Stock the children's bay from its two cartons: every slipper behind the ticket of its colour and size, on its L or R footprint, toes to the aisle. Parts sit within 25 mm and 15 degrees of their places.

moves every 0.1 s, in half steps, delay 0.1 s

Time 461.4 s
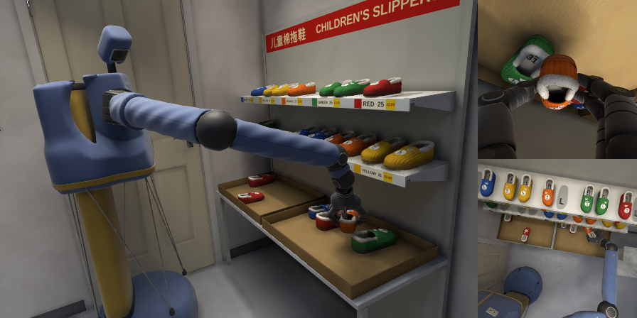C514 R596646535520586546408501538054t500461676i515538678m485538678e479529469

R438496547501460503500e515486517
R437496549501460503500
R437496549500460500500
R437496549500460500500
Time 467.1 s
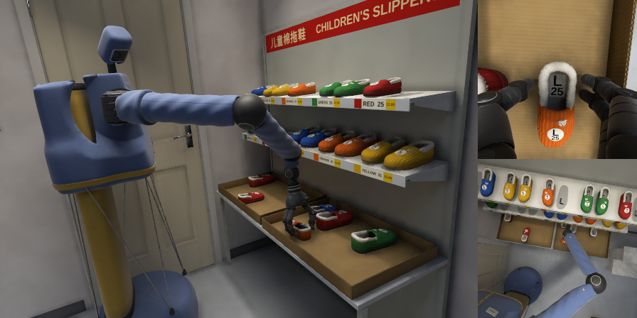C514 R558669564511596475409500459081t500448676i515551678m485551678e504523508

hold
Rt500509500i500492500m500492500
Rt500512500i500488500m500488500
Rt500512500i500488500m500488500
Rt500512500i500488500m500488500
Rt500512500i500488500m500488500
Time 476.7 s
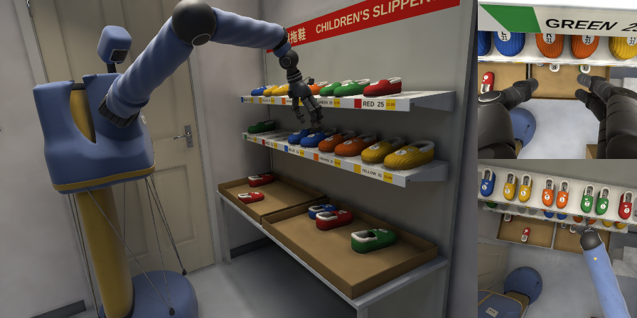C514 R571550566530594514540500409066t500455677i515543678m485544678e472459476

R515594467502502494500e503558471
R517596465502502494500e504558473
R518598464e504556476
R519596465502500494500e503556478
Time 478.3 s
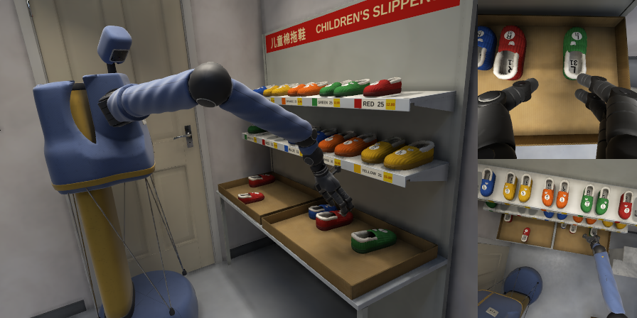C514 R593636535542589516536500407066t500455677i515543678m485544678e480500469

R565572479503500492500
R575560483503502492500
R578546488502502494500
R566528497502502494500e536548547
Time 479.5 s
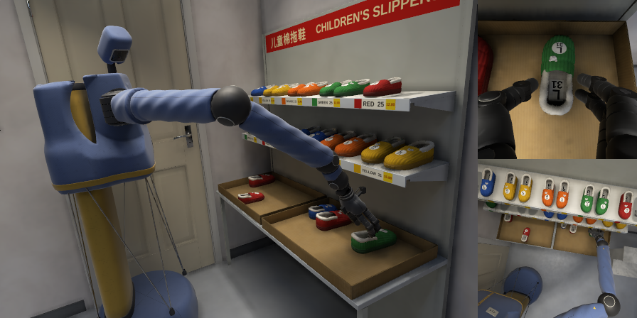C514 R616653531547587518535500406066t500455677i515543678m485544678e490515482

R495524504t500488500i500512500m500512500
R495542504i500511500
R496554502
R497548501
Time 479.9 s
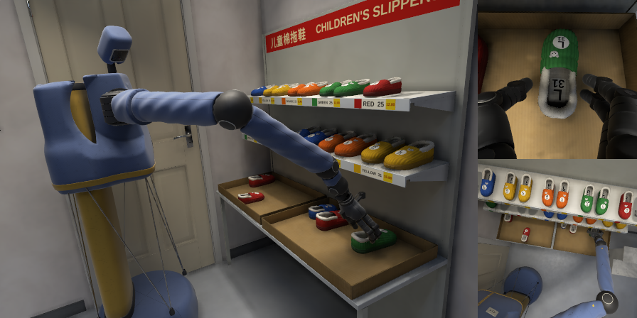C514 R615662531547587518535500406089t500444677i515555678m485555678e492520485

R496532502
R497512501
hold
hold
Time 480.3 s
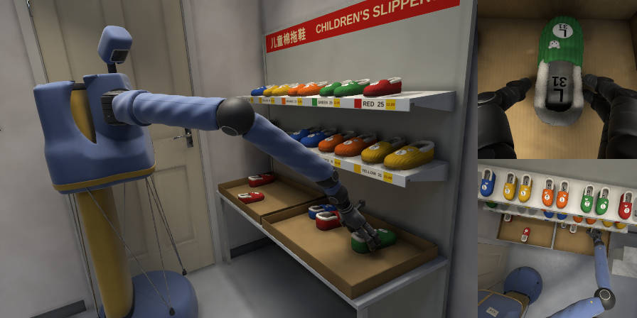C514 R615667531547587518535500406090t500443677i515555678m485556678e493523486

hold
Rt500504500i500496500m500496500
R499496502t500512500i500488500m500488500
Rt500512500i500488500
Rt500512500i500488500m500488500
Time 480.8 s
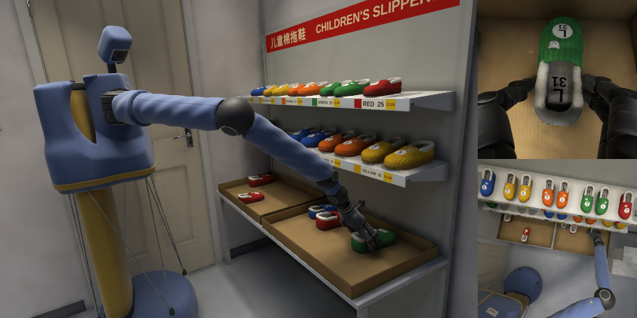C514 R615667531547587518535500406072t500452677i515547678m485547678e493523486

Rt500502500i500502500m500488500
Rt500503500i500497500m500498500
Rt500511498i500492499m500494499
Rt500519496i500486498m500489497
R497494501t500520496i500486498m500487497
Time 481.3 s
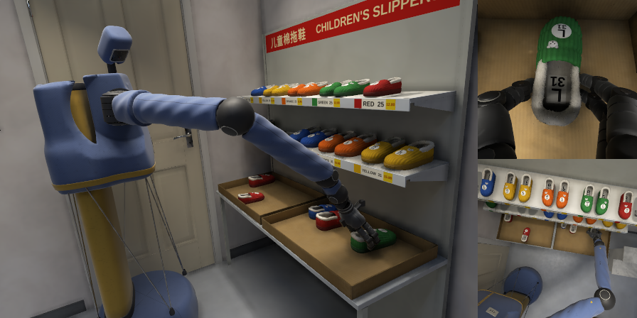C514 R615667531547587518535500406068t500454676i515546678m485544678e493523486

R497482501t500520496i500485497m500485497
R497468501i500485498
R499446502
R499430502
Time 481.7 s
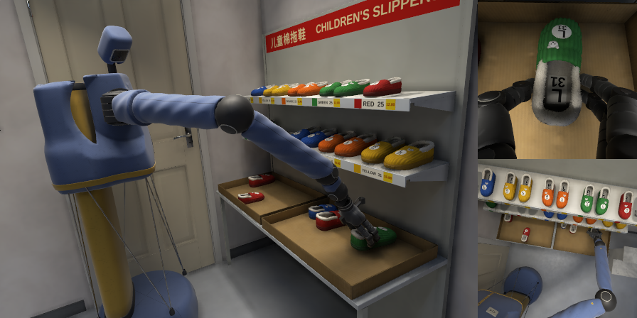C514 R615662531547586517535500406068t500455676i515545678m485544678e492520484

R499420502
R499424502
R498440503
R499460502
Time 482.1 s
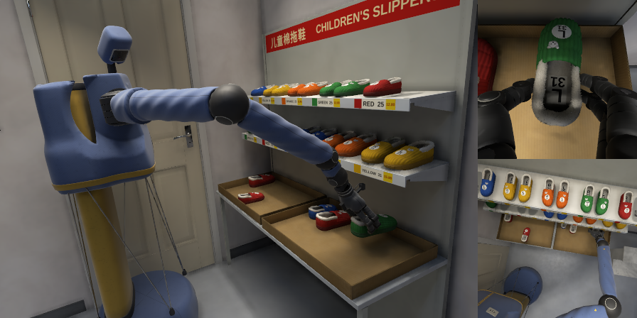C514 R615647531547586518535500406068t500455676i515545678m485544678e489512480

R499480502
R497492501
hold
hold
R489494505500506500500
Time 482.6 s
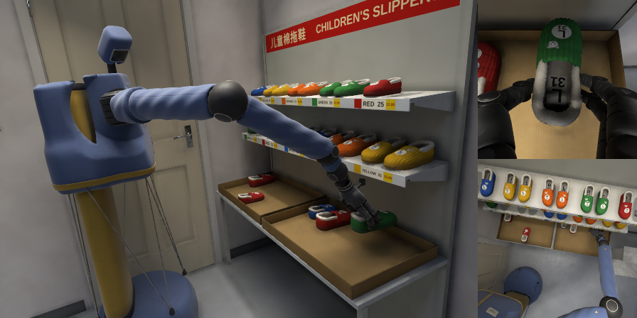C514 R615645531547587518535500406068t500455676i515545678m485544678e488511479

R479494512500514500500
R467496523498522499500
R454498531498530499500e496520492
R448496537500536500500
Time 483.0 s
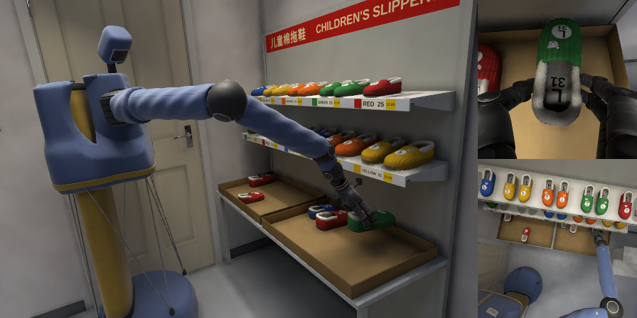C514 R610645534549587511523500403068t500455676i515545678m485544678e487512477

R445496535500538500500
R447494539499538497500
R445498537498538499500
R444498539500538500500
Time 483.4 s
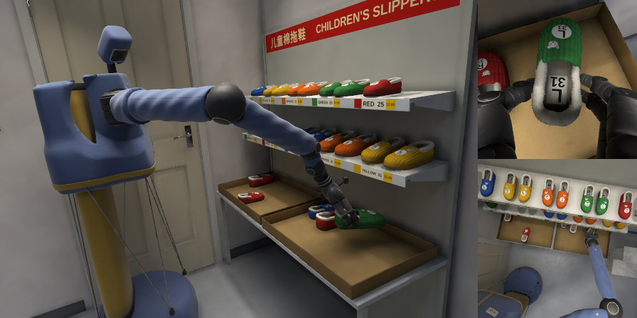C514 R599645542551586497495500400068t500455676i515545678m485544678e488513479

R445498537500538500500
R446498536499538502500
R447496539499540502500e539506553
R446496540499540502500e538506561
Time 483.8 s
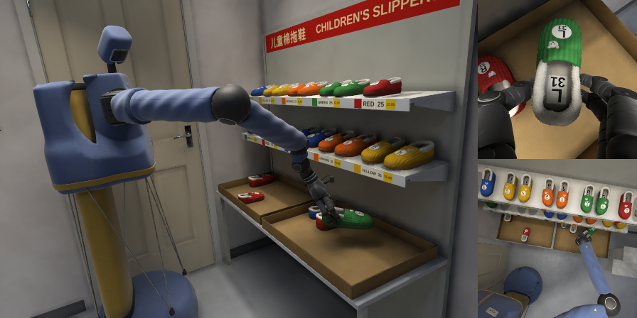C514 R587645549548586484467501406068t500455676i515545678m485544678e493514486

R447496539497538501500e538510561
R446496536497538501500e537510562
R446498536499540502500e539502570
R445498537499540502500e538500575
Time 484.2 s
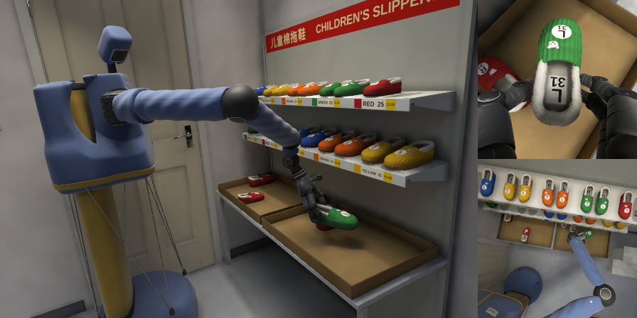C514 R576645556541586471442501419068t500455676i515545678m485544678e500514499

R445496537497540501500e536502578
R446496536497540501500e534492584
R448498537499540502500e536472593
R453504533499536502500e532476590
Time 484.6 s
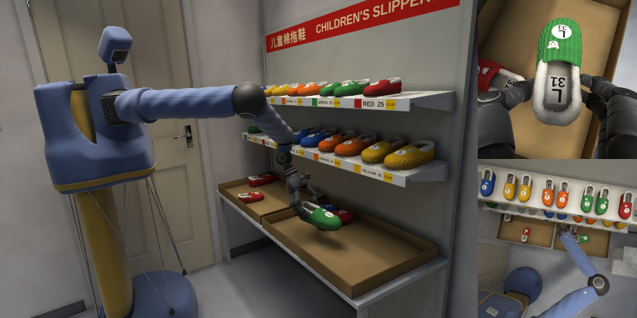C514 R564645564531586461421501439068t500455676i515545678m485544678e507511515

R459516528497530501500e525488580
R470546518499522502500e518522559
R482572512499512502500e512548542
R491580503499506502500e507560532
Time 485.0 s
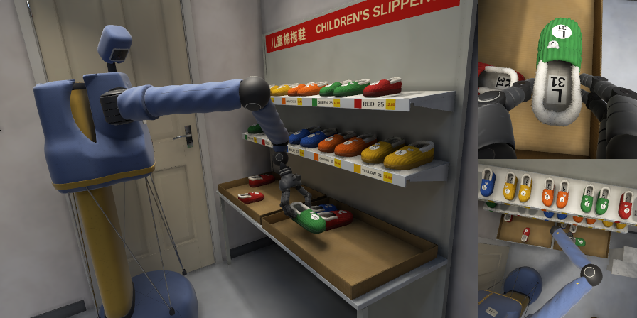C514 R557653569522586455410500456068t500455676i515545678m485544678e511514528

R497568501e504548522
R497548501
R496526502
R497510501
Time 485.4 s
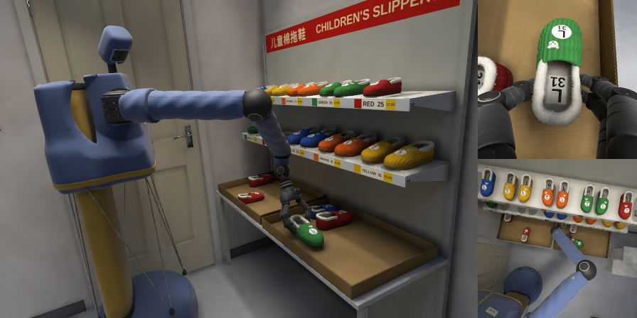C514 R556667569521586454409500458068t500455676i515545678m485544678e512521532

hold
hold
hold
Rt500510499i500492499m500493499
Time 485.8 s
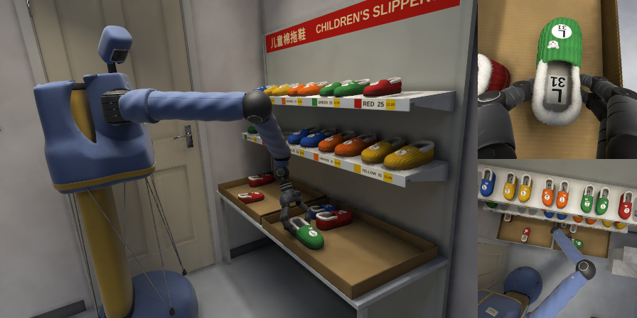C514 R556668569521586454409500457070t500453676i515546678m485545678e512522532

Rt500499500i500499500m500499500
Rt500498500i500502500m500501500
Rt500498500i500503500m500503500
Rt500497500i500504500m500504500
Rt500492500i500507500m500509500
Rt500485500i500514500m500515500
Rt500488500i500511500
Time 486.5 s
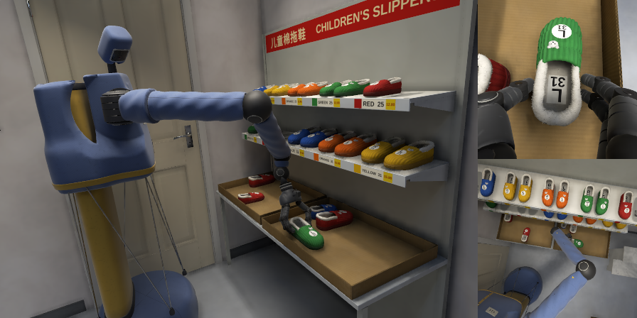C514 R556668569521586454409500457087t500444677i515554678m485554678e512522532

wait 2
Rm500501500
hold
R498496499503500499500
R501494496508500503500
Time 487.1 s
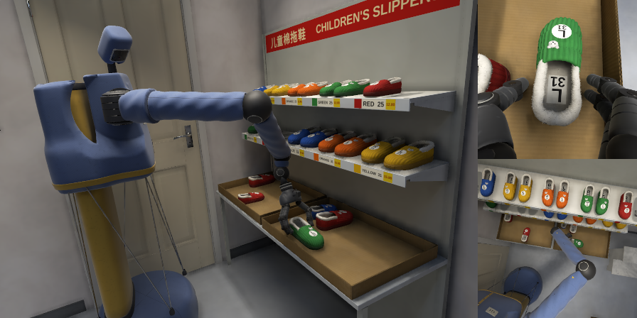C514 R556668569521586454410500457101t500437677i515561678m485562678e512522531

R502492489514500507500
R506488485524500511500
R509486477530500513500
R511486476533500515500
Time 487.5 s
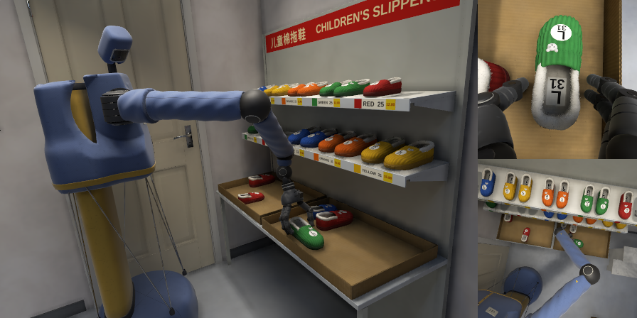C514 R557667566516593466409500458101t500437677i515561678m485562678e507519516

R511488476535500517500
R510488478536502515500
R510492475536502515500
R510494475536500515500
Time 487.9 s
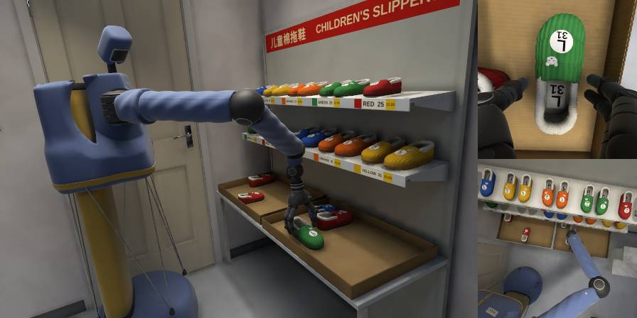C514 R560665562505599489409500458101t500437676i515561678m485562678e500519497

R513496475536500515500
R511498474536500515500e473516455
R510502475536500515500
R510504475536502515500
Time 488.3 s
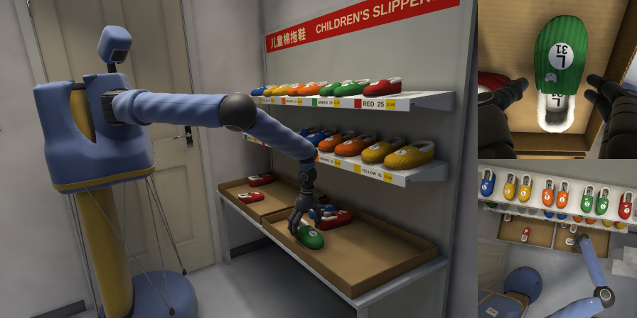C514 R562665557493599515409500458101t500437676i515561678m485562678e493522487

R511506474536502515500
R511508474536500515500
R511510476534500514500
R510512475533502515500
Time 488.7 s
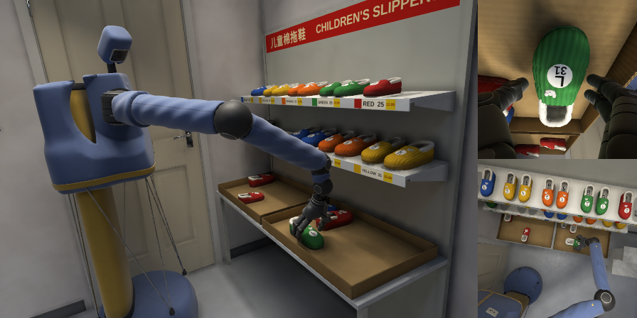C514 R564667552482590539409500458101t500437676i515561678m485562678e491529484

R508512478531502514500
R507510483526500511500
R504506488520500506500
R501502491514502505500
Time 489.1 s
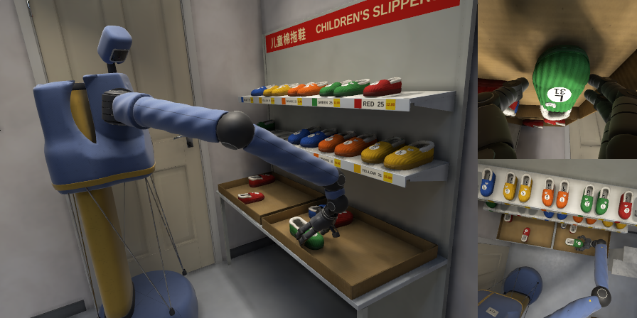C514 R566670548474578557409500458101t500437676i515561678m485562678e492536488

R501500496
R498500499502500501500
hold
hold
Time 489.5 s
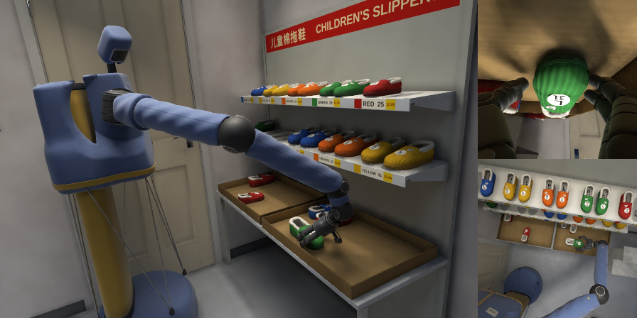C514 R567671547473574561409500459101t500437676i515561678m485562678e493538490

Rt500505500i500496500m500496500
Rt500512500i500488500m500488500
Rt500512500i500488500m500488500
Ri500488500m500488500
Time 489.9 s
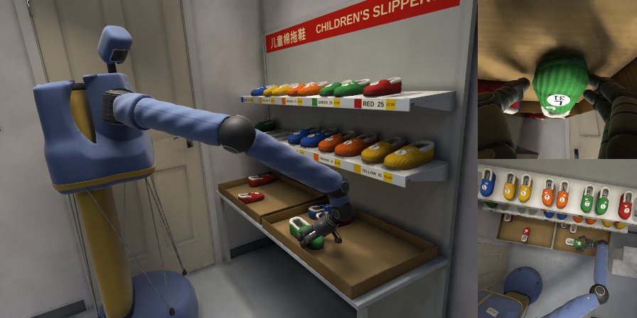C514 R567671547473574561409500459087t500445677i515554678m485555678e493538490

Rt500493500i500499500m500499500
Rt500501500i500496500m500496500
Rt500509499i500492499m500492499
Rt500516499i500487499m500487499
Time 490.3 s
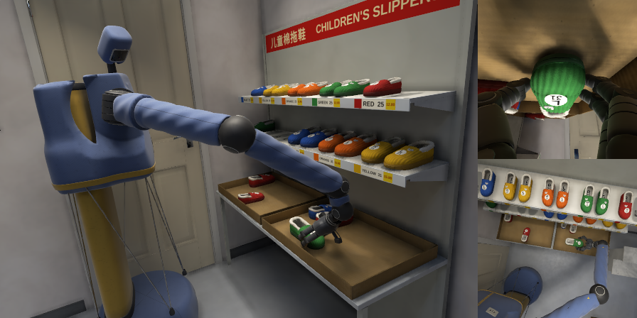C514 R567671547473574561409500459082t500445676i515549678m485550678e493538490

R496494502
R496484502t500519498i500483498m500483498
R497468501
R497448501
R497430501
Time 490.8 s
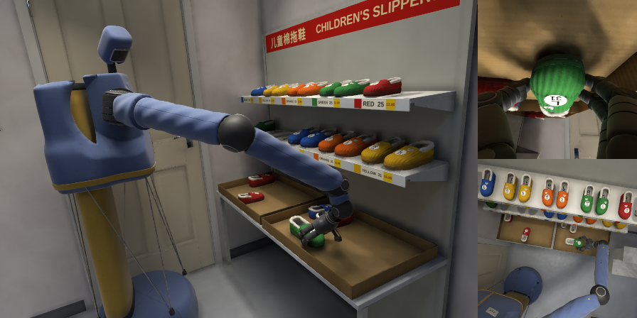C514 R567666547473575561409500459080t500446676i515548678m485548678e492534487

R499422502
R499424502
R497442501
R497460501
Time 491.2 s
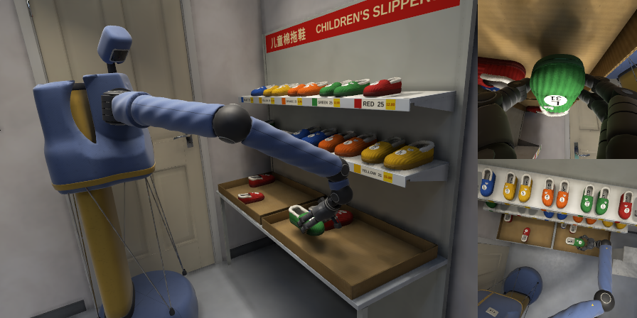C514 R567651547473575561409501459080t500446676i515548678m485548678e489526481

R498480503
hold
R497496501
hold
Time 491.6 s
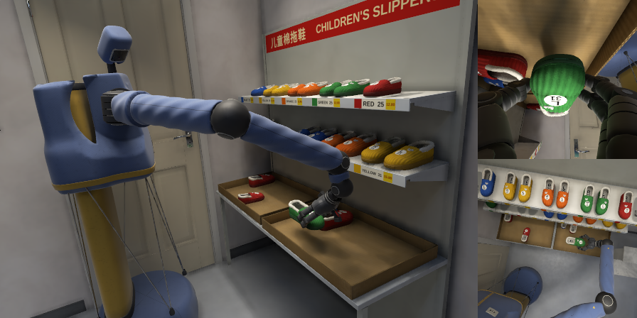C514 R567648547473575561409500459080t500446676i515548678m485548678e489525481

hold
hold
R490490515502504501500
R478482531502508501500
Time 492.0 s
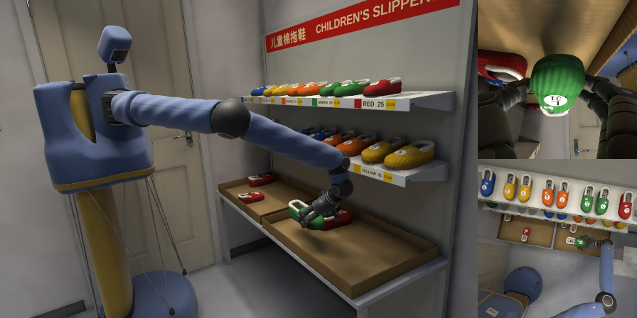C514 R566647548473574561408500460080t500446676i515548678m485548678e489525480

R464470553500514500500
R453460572500520500500
R448452583501524498500e448504438
R446450589501526498500e448498445
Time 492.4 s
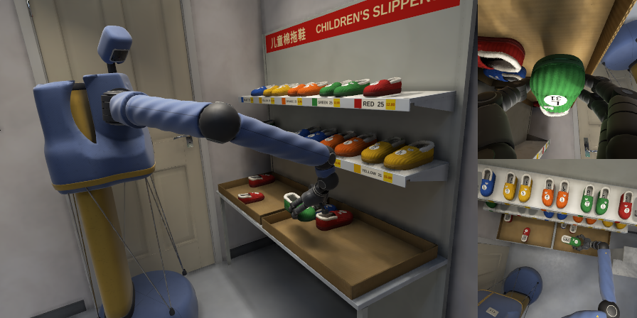C514 R558641562482575564404500473080t500446676i515548678m485548678e478525467

R446450589502526501500
R445450591502526501500
R445450591503526499500
R445450591503526499500
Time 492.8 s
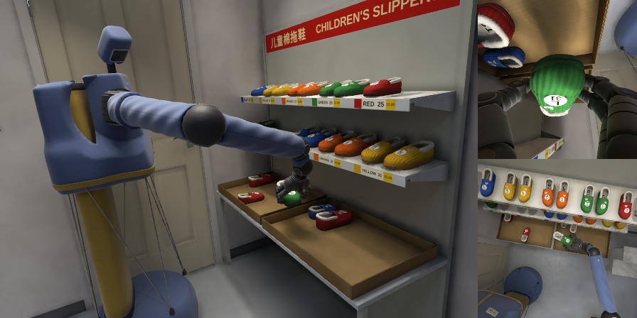C514 R547630581495575566400500492080t500446676i515548678m485548678e470525459

R446450589503526499500
R446450589502526501500e495496494
R443452590502526501500
R445450591503524499500
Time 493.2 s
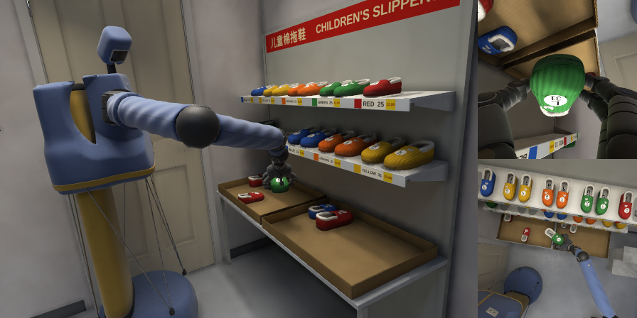C514 R536620600508575566401500512080t500446676i515548678m485548678e468524457

R445452591501524498500
R445452591500524500500
R443452590502524501500e535496537
R445450591502524501500
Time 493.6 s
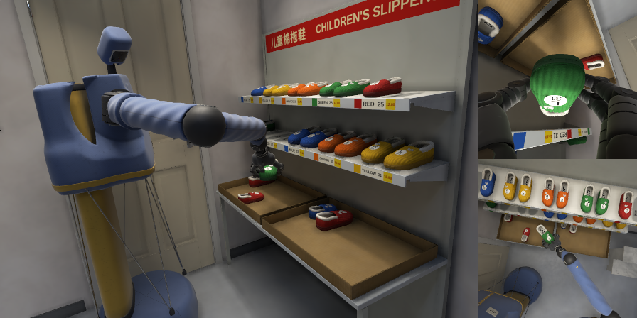C514 R524611619520574564405500531080t500446676i515548678m485548678e474524463

R445450591500524500500
R445452591500524500500
R445452591500526500500e570490589
R446452589500526500500e575480605
